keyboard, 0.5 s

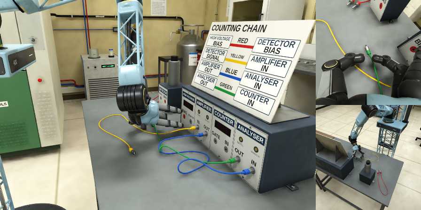R -30 386 877, 18 63 76, 98 -15 -11, 18, tips 0 -22 158, 30 125 157, 0 20 160, -30 125 157. Camera 418, 0 33 94, 100 0 0

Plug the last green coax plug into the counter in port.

> f4 w7 q1 z10 thumb 0 -4 0 middle 0 5 0
